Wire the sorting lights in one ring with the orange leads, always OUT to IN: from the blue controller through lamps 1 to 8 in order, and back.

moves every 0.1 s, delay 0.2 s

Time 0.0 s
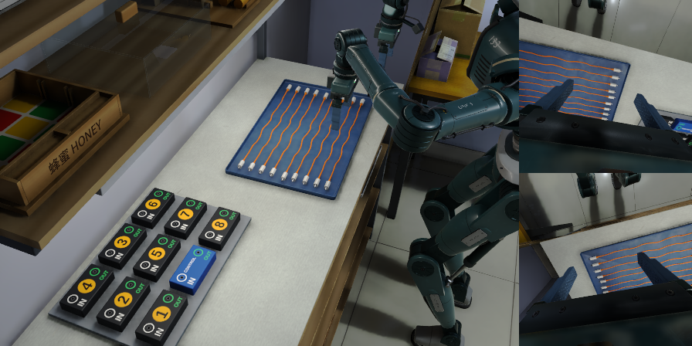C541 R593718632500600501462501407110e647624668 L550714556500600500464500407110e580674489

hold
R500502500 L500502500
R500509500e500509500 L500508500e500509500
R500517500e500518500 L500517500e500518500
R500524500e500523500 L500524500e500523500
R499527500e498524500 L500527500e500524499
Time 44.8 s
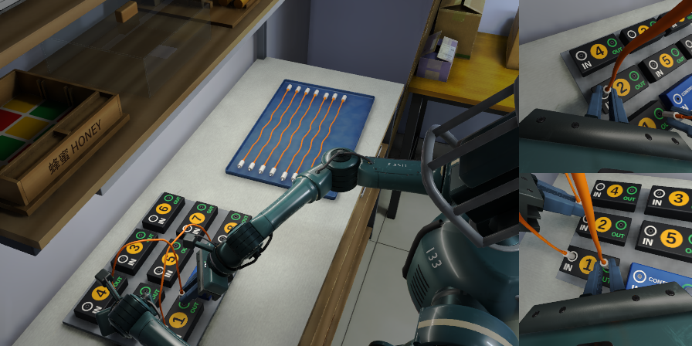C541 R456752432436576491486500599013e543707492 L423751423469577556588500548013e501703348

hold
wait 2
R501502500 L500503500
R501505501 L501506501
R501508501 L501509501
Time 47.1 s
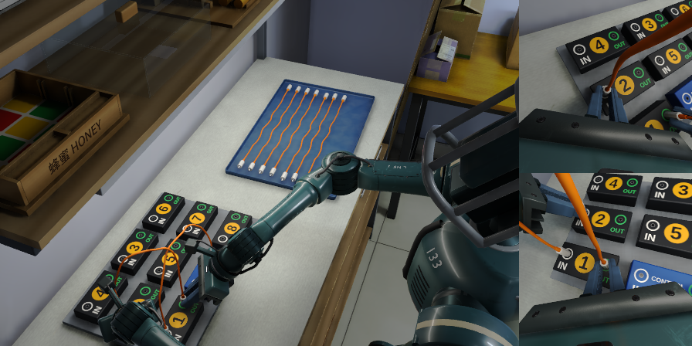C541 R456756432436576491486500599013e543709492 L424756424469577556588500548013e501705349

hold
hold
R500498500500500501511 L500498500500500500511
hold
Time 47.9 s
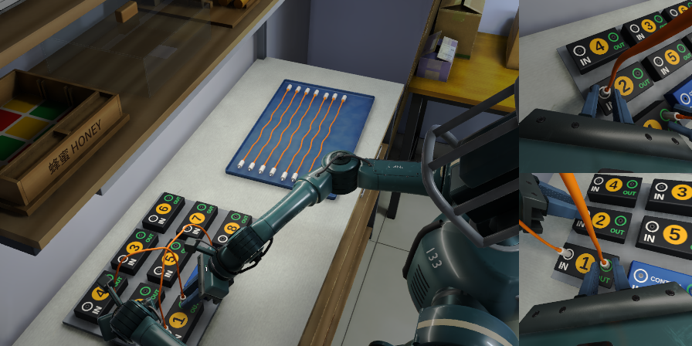C541 R456755432436576491486500599024e543709492 L423755424469577556588500548024e501704349

R523466502 L506466488
R520454502 L505454490
R510450501 L502450496
R502448500 L500449500
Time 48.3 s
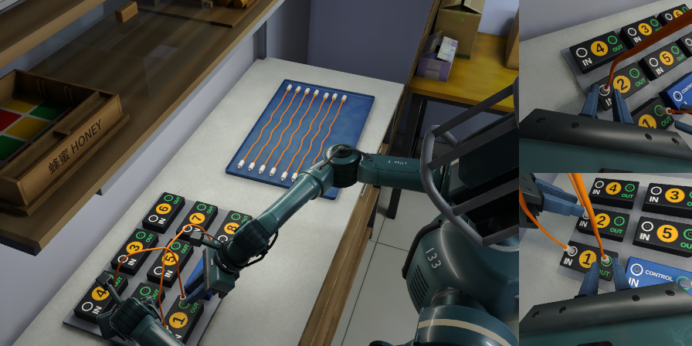C541 R461748433436576491486500599024e544705497 L425748421469577556588500548024e501701345

R500447499e502470498 L500448501
R500447499499500500500 L500447500
R500448500 L499448500
R500457500 L500457501
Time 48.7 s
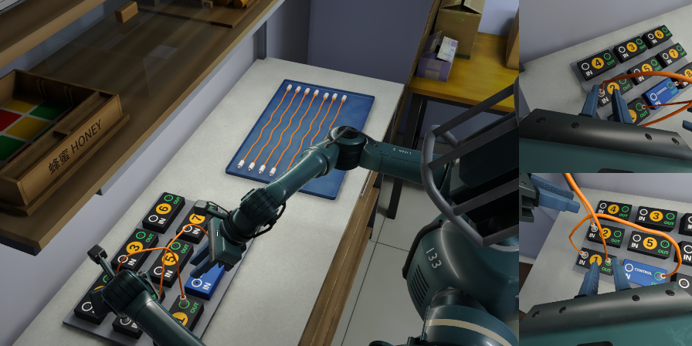C541 R463727433436577491486500599024e545694498 L426727420469577556588500548024e502691344

R500468500 L500469501
R500483500 L500483500
hold
R499500500 L499500500
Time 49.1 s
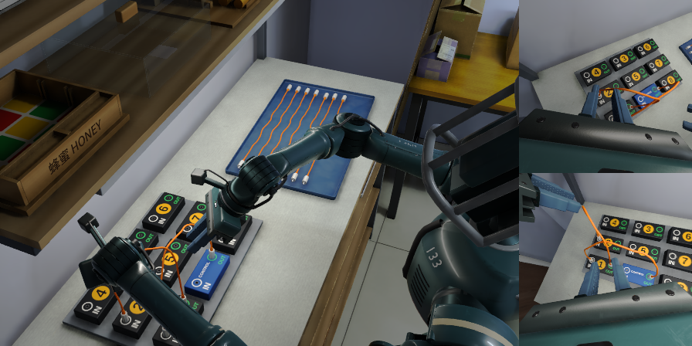C541 R463708433436577491486500599024e546684495 L426708420470577556588500548024e503683348

hold
hold
hold
B500498499
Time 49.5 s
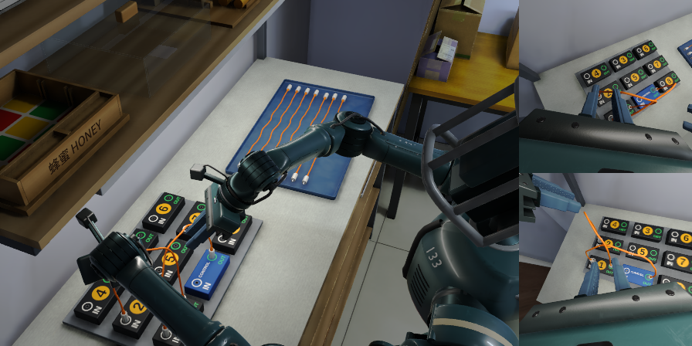C541 R463707433436577491486500599024e546683495 L425707420470577556588500548024e503683349

B501496498
B502493496
B504490494
B504487492
B505485491
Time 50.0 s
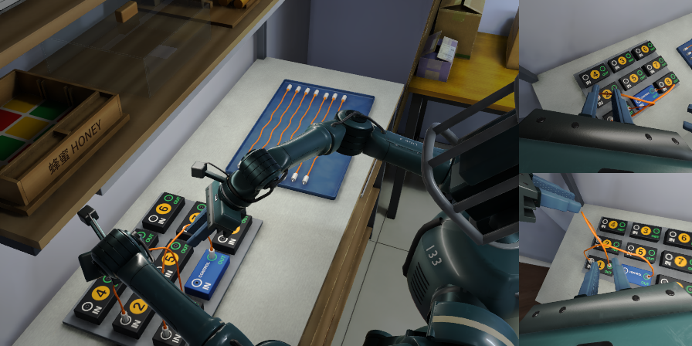C541 R463707435436576491486500599024e546683497 L426707422470577557588500548024e502683351

B505482489
B506480488
B507477486
B508475485
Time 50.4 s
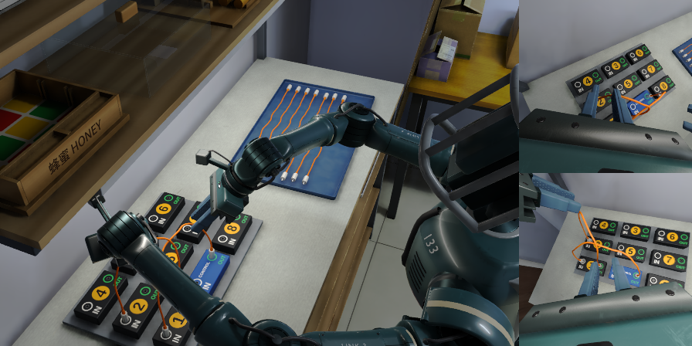C541 R464707446436577493489500599024e549683505 L426707434471577558589500545024e501683360

B509472483
B509470482
B509468481
B510467480
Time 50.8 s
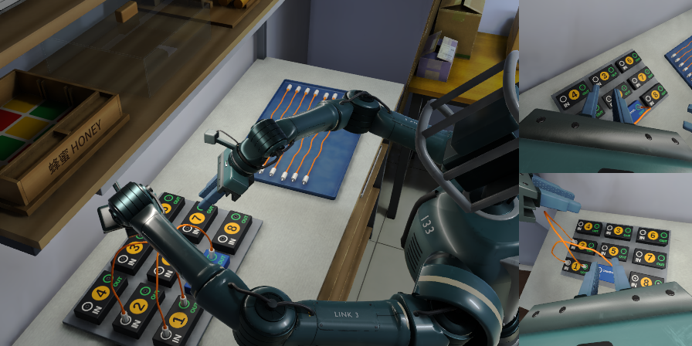C541 R467707463436577496493500600024e554683519 L428707453474577559591500541024e500683376

B511465479
B511464478
B511463478
B511461477
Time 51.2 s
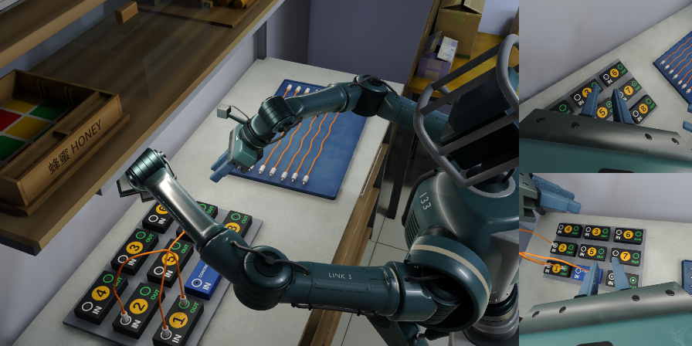C541 R471707486436577500499500600024e562683537 L432707479477577560593500536024e499683397

B511460476
B512460476
B512459475
B512459475
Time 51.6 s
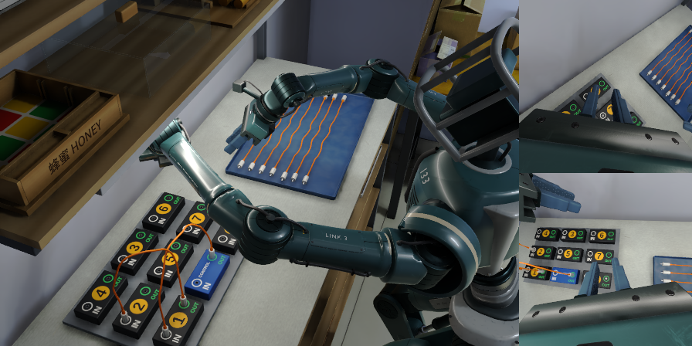C541 R478707513436577504506500600024e572683556 L439707508482577561596500529024e500683422

B512459475
B512460476
B512460476
B512460476
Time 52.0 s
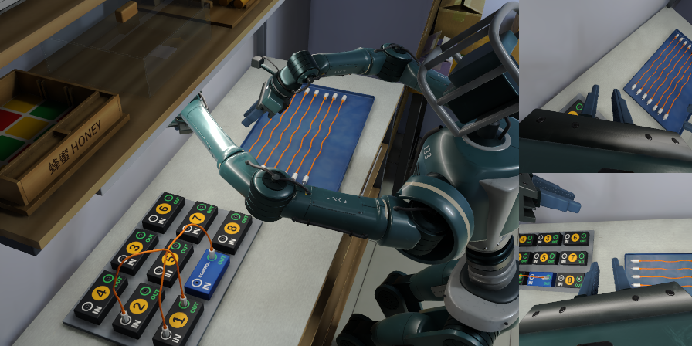C541 R488707540436576509514500599024e584683577 L448707538486577563598500522024e503683448

B512461477
B511462478
B511463478
B510464478
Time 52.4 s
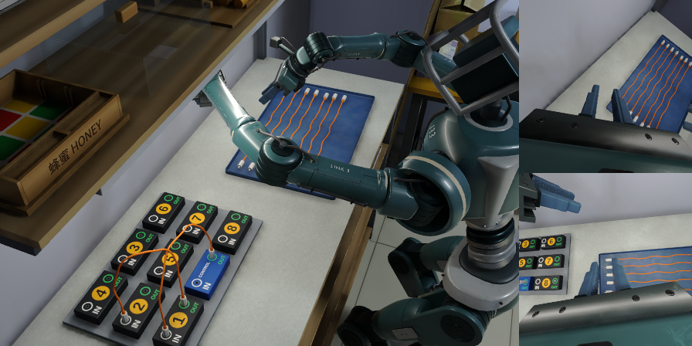C541 R499707566437576513521500598024e598683596 L459707567491577563599500515024e507683473

B510466479
B510468481
B509470482
B508472483
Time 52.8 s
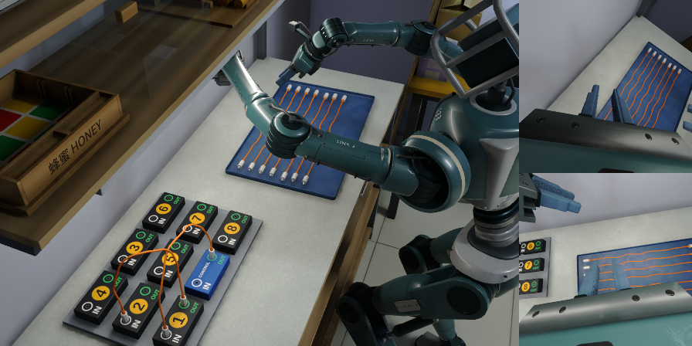C541 R510707589438577517527500596024e611683612 L471707592495577564600500509024e513683496

B508474484
B508476486
B507479487
B506481488
